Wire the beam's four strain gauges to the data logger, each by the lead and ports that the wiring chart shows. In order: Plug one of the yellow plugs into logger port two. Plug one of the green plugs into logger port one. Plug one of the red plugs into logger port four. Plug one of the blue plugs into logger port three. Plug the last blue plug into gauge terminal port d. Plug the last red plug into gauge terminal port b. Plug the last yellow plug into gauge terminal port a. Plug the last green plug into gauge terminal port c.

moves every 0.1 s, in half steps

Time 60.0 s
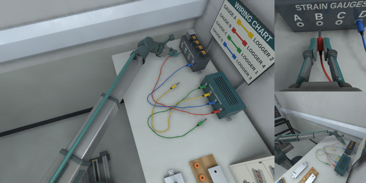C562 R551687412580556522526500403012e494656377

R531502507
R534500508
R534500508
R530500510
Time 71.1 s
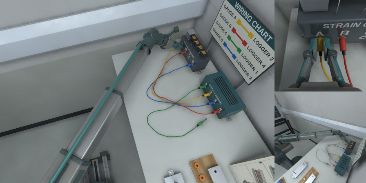C562 R558687427580556522527500404012e502655392

hold
R497500497500500500527
hold
hold
hold
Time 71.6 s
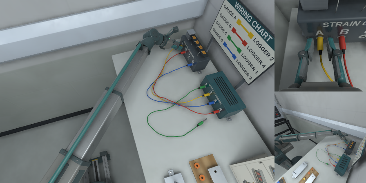C562 R557687427580556522527500404034e501655392

hold
hold
R493490496
R481474487
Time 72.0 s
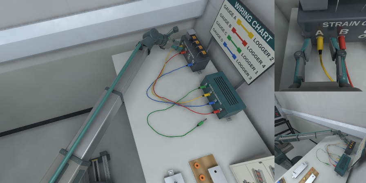C562 R557687427580556522527500404040e501655392

R476460461500498500500
R479456425499496502500
R491462390499492502500
R504474371501490504500
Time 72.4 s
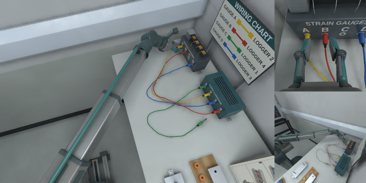C562 R554680413578557524530500404040e498649381

R512486362501490502500
R518496361501492502500
R518500361501492502500
R517502359501492502500
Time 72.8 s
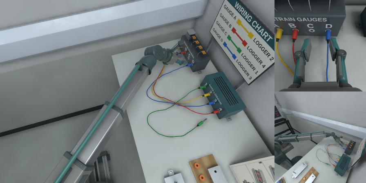C562 R557679390576558529535501406040e500647355

R515504359
R517506359500494500500
R517510359500494500500
R515510359
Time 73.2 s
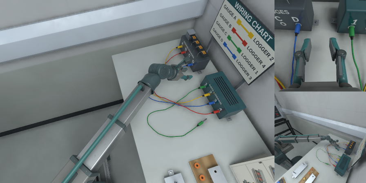C562 R560680366575558532538501408040e502648331

R515510359499496498500
R517510359
R518512361499498498500
R520512360
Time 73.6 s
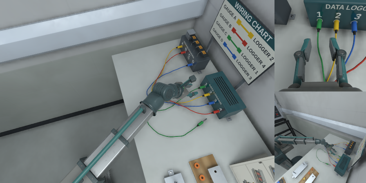C562 R563682342575558533540501408040e504649307

R520512360499500498500
R520510360501500496500
R518510363501502496500
R520510366
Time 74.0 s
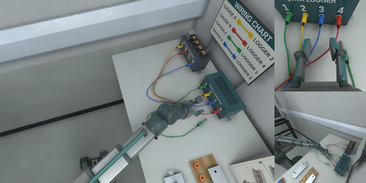C562 R567684318576556533540500408040e505652285

R518510381499504498500
R514508408
R509506441499502498500
hold
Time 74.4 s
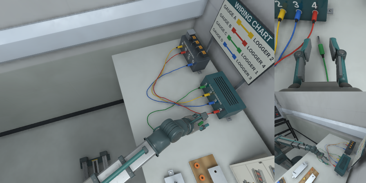C562 R569685303577555532539500408040e506653270

R503502489
hold
hold
hold
R499518504499502502495
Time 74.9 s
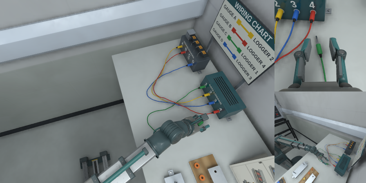C562 R570685302577555532539500408040e506654269

R500534508498502507500
R500548508498502507500
R502550506
R501540502
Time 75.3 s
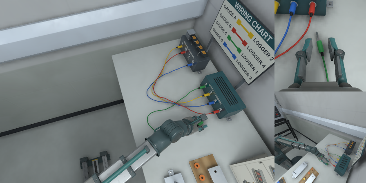C562 R570691303576558531538500407035e507658271

R500530500
R500516500
hold
hold
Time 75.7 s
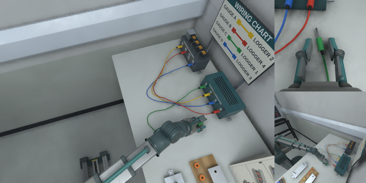C562 R570696304576558531538500407035e507661271

R500500500500500500465
hold
hold
hold
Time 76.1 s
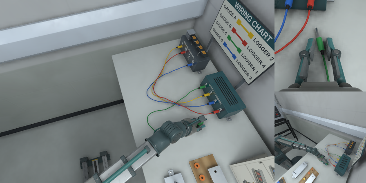C562 R570696304576558531538500407018e507661271

hold
hold
hold
hold
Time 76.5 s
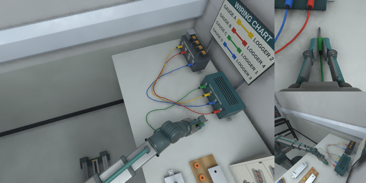C562 R570696304576558531538500407012e507661271

R500478500
R499452502
R497426518
R493416538
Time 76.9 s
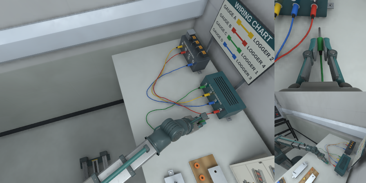C562 R569687305575558531538500407012e507656272

R487432573501500502500
R480454605
R476474627501500502500
R475486635501502502500
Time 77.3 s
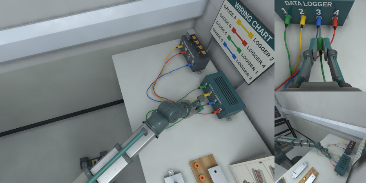C562 R566680322575559531537501407012e505647285

R473492638
R473494638501502502500
R473496638501502502500
R473498638502504501500
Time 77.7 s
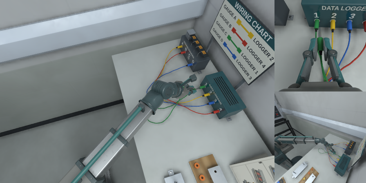C562 R561679346575560529536501407012e503646307

R473500638502506499500
R473504638502506499500
R473506636500506500500
R473508636499506498500
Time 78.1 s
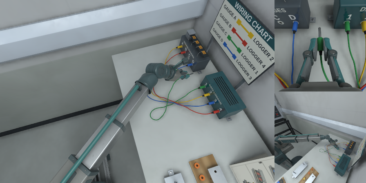C562 R556679369576559527532502405012e500646330

R473512636501508498500
R475518635501508498500
R481524623501508498500
R489530608499508498500
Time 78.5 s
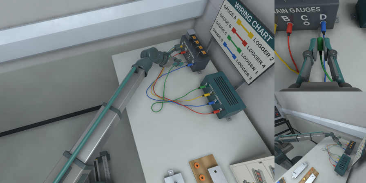C562 R552682391578558523528501404012e496649354

R501532579498508499500
R511532551
R512524526
hold
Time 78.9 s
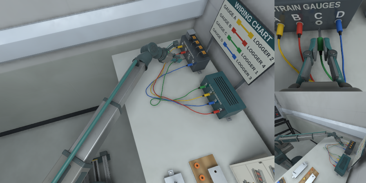C562 R554687400579558520525500403012e497654366

hold
hold
R511500501
R522498504499500498500
R531498507
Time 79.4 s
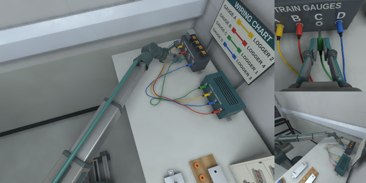C562 R555687400579558520525500403012e498654367

R535500510
R535500510
R532500509
R527500506
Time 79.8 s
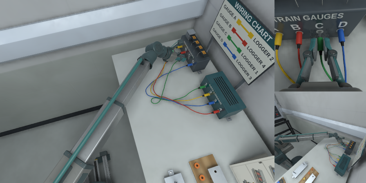C562 R560687402579558520525500403012e503655369

R525500505
R523500506
R523500506
R528502508
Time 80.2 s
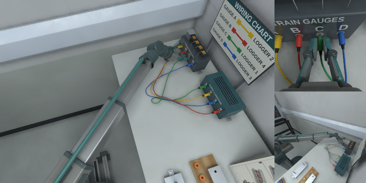C562 R562687402579558520525500403012e505654370

R532502509
R535502510
R535502510
R530502508
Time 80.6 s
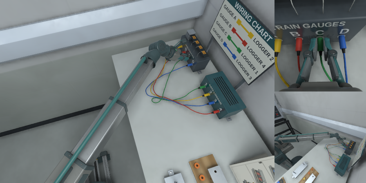C562 R564687403578559520525500403012e507654370

hold
hold
R520500504
hold
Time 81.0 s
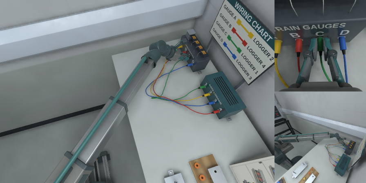C562 R565687403578559520525500403012e508654371

hold
hold
R508500500
R497502497
R495500497
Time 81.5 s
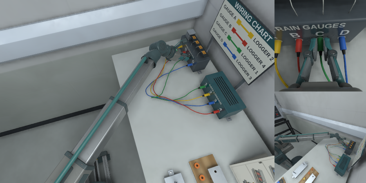C562 R565687403578559520525500403012e507654370

hold
R497500497
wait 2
R497500497500502500527
hold
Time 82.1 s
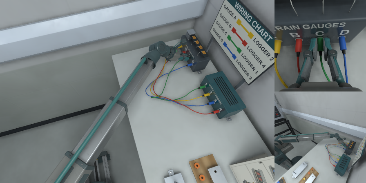C562 R565687403579557521525500403012e507655370

hold
hold
hold
hold
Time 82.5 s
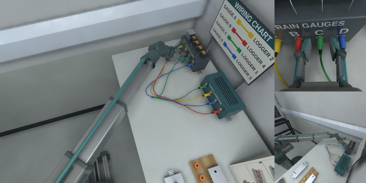C562 R564687403579557520525500403039e506655370

R493490498
R481476493
R461454489
R440436483
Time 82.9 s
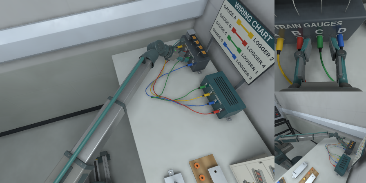C562 R561684402579557520525500403039e503652369

R423422480500500500540
R411416475500500500540
R407418476500500500540
R411422475500500500540
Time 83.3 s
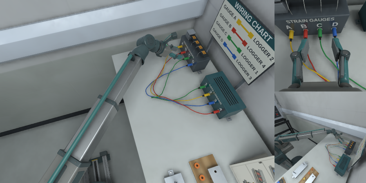C562 R547670398579557520525500403056e490640364

R424434477500500500540
R440448483
R461468489
R480482496
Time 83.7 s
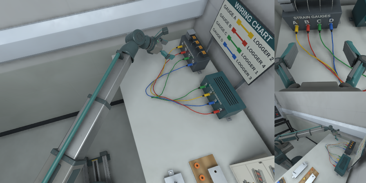C562 R536661395579557521525500403096e480631361

hold
hold
hold
hold
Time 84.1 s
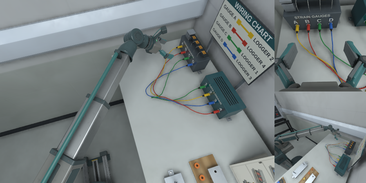C562 R535660395579557520525500403096e479630360

hold
hold
hold
hold
